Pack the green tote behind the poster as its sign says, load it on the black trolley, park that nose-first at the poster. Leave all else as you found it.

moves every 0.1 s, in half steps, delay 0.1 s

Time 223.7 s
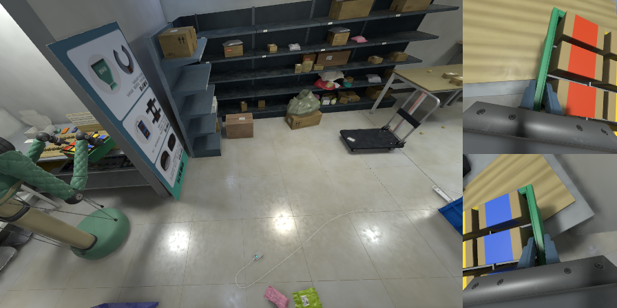C546 R166747545500586551596514475018e165766410 L076747552522587545597486479019e000762443

B492500495
B490500495
B490500495
B490500494
B490500494
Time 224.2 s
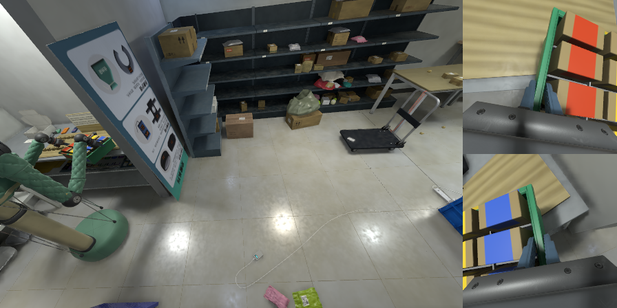C546 R167747539501586551595514473018e164766404 L078747548523587544596486477019e000762440

B489500494
B489500494
B490500494
B491500495
B491500496
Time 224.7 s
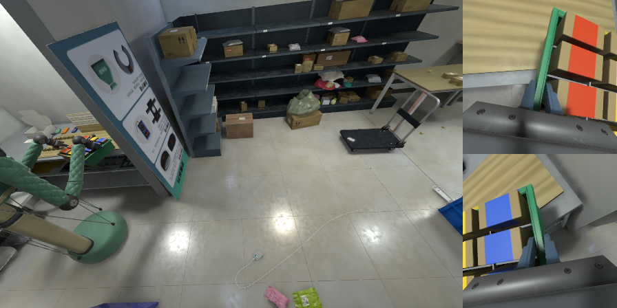C546 R169747531502586551595514471018e162766397 L080747542524587544596486475019e000762437

B492500496
B494500497
L525484492 B495500497
hold
hold
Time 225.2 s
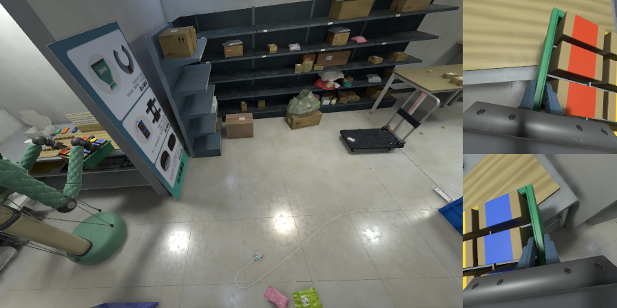C546 R169747528503586551594514470018e161766393 L080747539524587543596486474019e000762435

B499500500
B498500499
B496500498
B495500497
B493500496
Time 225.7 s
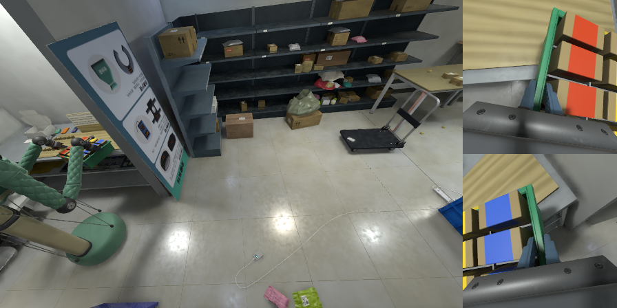C546 R169747527503586551594514470018e161766392 L081747539525587543595486473019e000762434

B492500496
B491500495
B490500495
B490500494
B489500494
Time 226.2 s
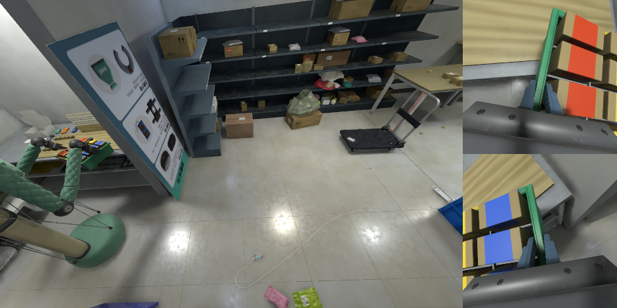C546 R170747521504586551594514468018e160766387 L082747534525587543595486472019e000762431

B489500494
B489500494
B490500494
B491500495
B491500496
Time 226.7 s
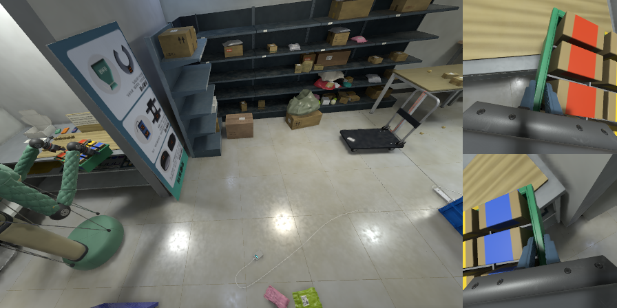C546 R171747513505586551593514466018e158766380 L083747529526587542594486470019e000762428

B492500496
B494500496
B496500497
B497500499
hold
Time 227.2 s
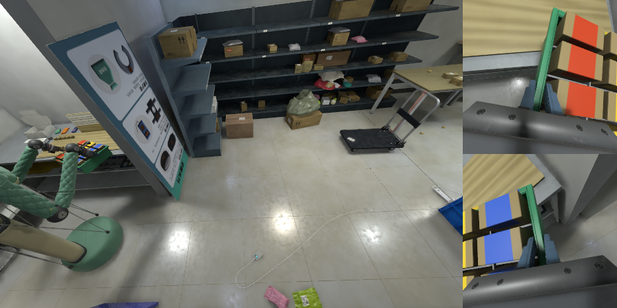C546 R172747509506586551593514465018e157766375 L084747526527587542594486469019e000762426

B499500499
B498500498
B496500498
B495500498
B494500497
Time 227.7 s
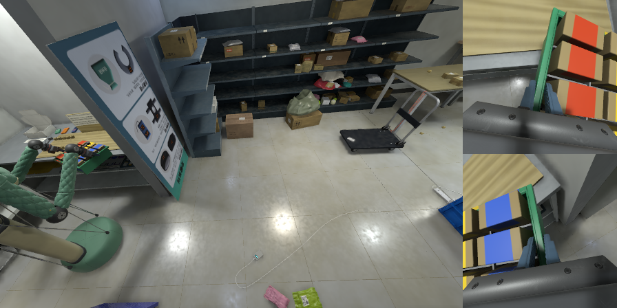C546 R172747508506586550592514465018e156766374 L084747525527587542594486468019e000762425

B492500495
B490500495
B490500495
B490500494
B489500494
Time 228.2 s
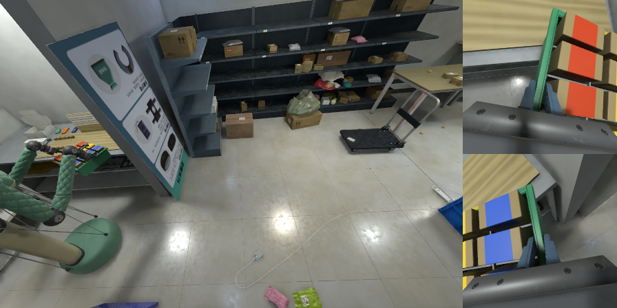C546 R173747502507586550592514463018e155766369 L085747520528587542593486467019e000762423

B489500494
B489500494
B490500494
B491500495
B492500496
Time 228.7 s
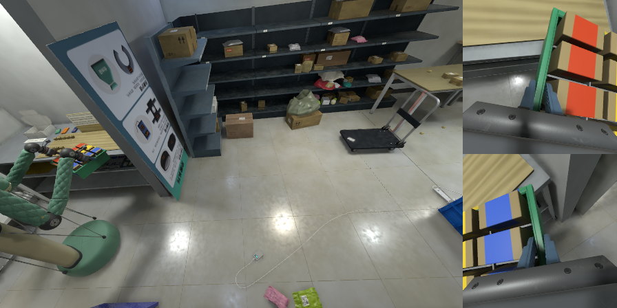C546 R173747494508586550591514461018e152766361 L086747515529587541592486465019e000762419

B493500496
B493500497
B495500497
hold
B499500499
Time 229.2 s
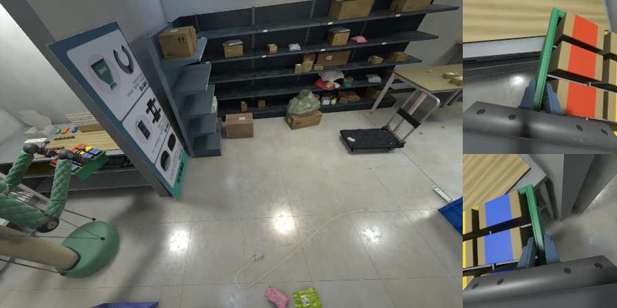C546 R174747491508586550591514460018e151766358 L087747512529587541592486464019e000762417

B499500500
B498500499
B496500498
B494500497
B493500496
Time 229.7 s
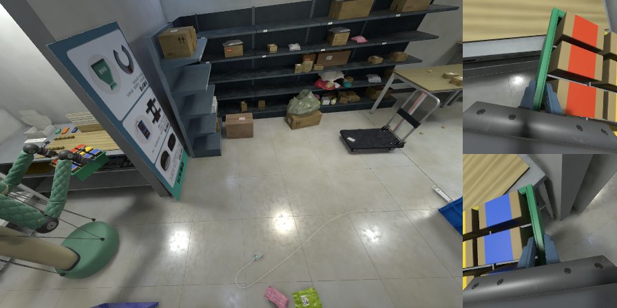C546 R174747489509586550590514460018e151766356 L087747511529587540592486463019e000762416

B492500495
B491500495
B490500495
B490500495
B489500494
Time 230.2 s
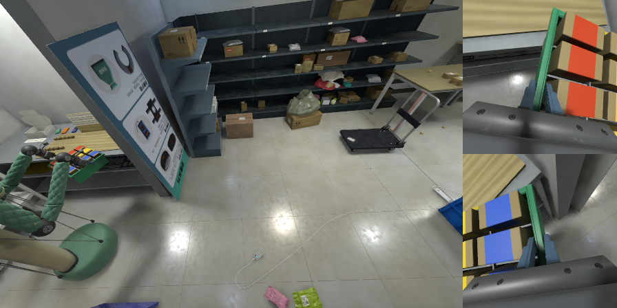C546 R174747483510586550590514458018e149766351 L087747507530587540591486462019e000762414

B489500494
B489500494
B490500494
B491500495
B492500496
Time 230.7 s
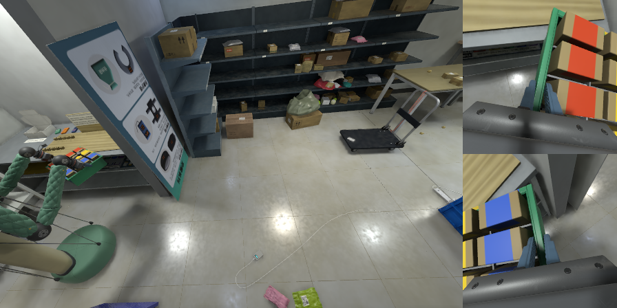C546 R174747476511586550589514456018e146766345 L088747501531587539590486460019e000762411

B492500496
B494500496
B495500497
hold
hold
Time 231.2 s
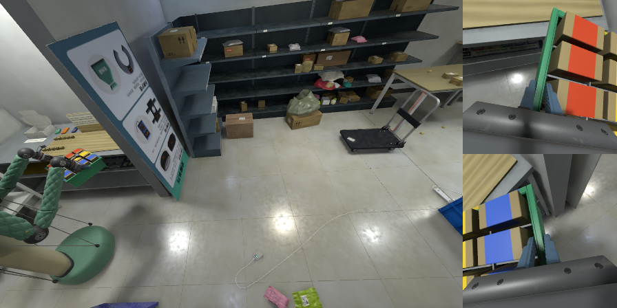C546 R174747472511586550588514455018e145766340 L089747498531587539590486459019e000762409

B499500500
B498500499
B496500498
B495500497
B493500496
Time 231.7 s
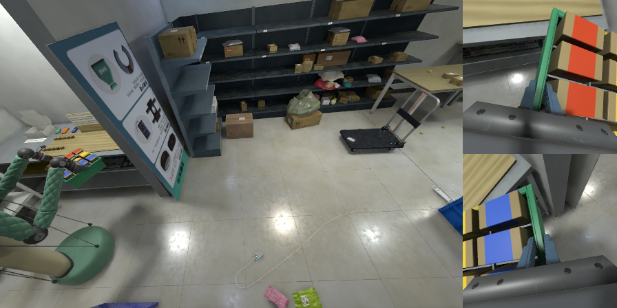C546 R174747471511586549588514455018e144766339 L089747497531587539590486458019e000762408

B492500495
B491500495
B490500495
B489500495
B489500494
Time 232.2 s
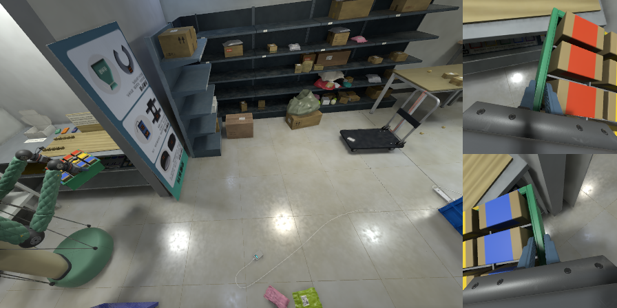C546 R174747465512586549587514453018e142766334 L089747493532587538589486457019e000762406

B489500494
B489500494
B490500494
B491500495
B492500495
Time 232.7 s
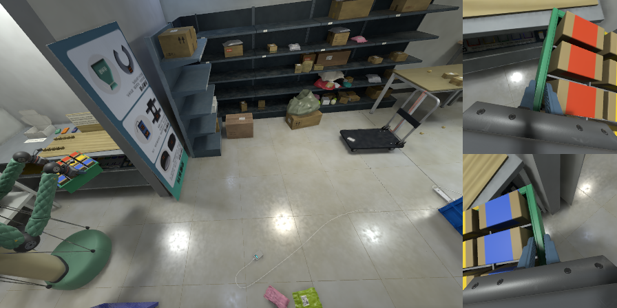C546 R174747457513586549586514451018e139766327 L090747487533587538588486455019e000762402

B493500496
B494500497
B495500498
B497500498
hold
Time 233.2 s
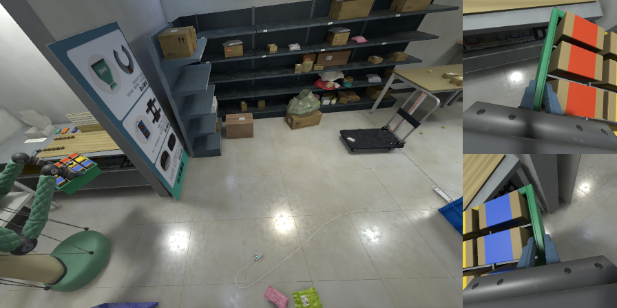C546 R174747453514586549586514451018e137766324 L090747484533587537588486454019e000762401

B499500499
B498500499
B496500498
B494500497
B493500497
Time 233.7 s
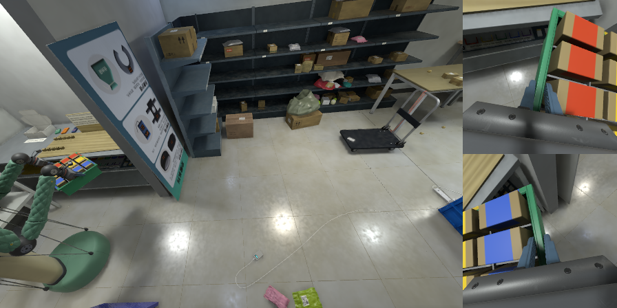C546 R174747452514586549585514450018e137766322 L090747483533587537587486453019e000762400

B492500496
B491500495
B490500494
B489500494
B489500494
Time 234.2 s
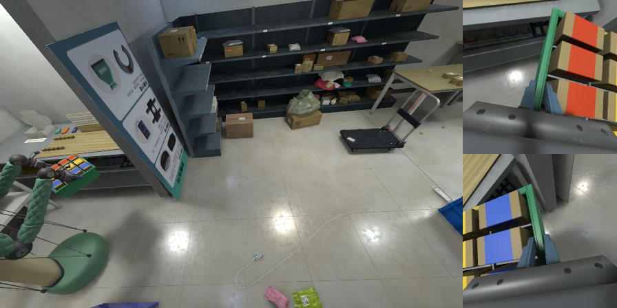C546 R173747446515586549585514449018e134766317 L090747478534587536587486452019e000762397

B489500494
B490500494
B490500495
B491500495
B491500495
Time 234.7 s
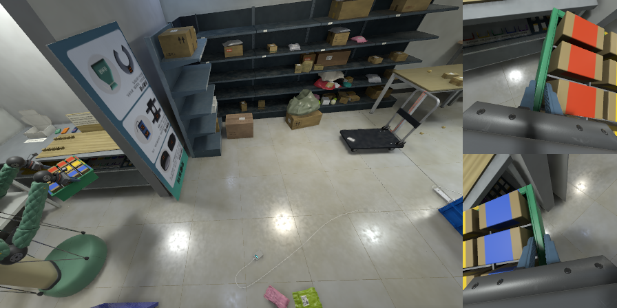C546 R173747439516586548584514447018e131766311 L090747473535587536586486450019e000762394

B492500496
B494500497
B496500498
B497500498
hold
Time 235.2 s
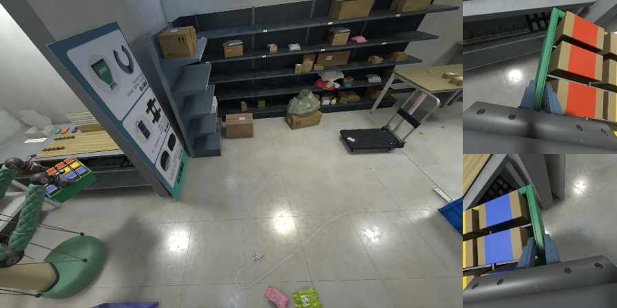C546 R172747435517586548583514446018e129766307 L090747470535587535585486449019e000762392

hold
hold
hold
hold
hold
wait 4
